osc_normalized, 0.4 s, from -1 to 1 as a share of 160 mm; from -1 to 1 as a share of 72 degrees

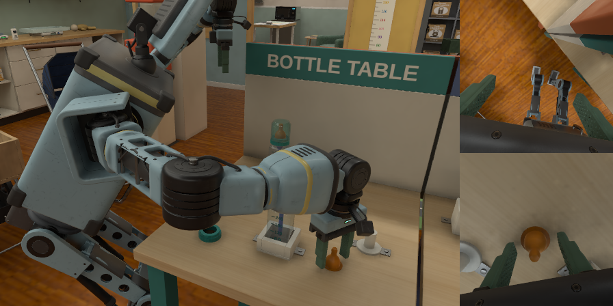R 545 -458 23, 1 0 -100, -94 -34 -1, 58. L 387 193 319, 0 0 -100, 0 -100 0, 110. Base. Camera 230 -1040 540, 14 91 -40, 99 -14 1

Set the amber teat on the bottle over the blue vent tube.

[0.001, 0.000, -0.022, 0.000, 0.000, 0.003, -0.05, 0.000, 0.000, 0.000, 0.000, 0.000, 0.000, -1.00, 0.000, 0.000, 0.000]
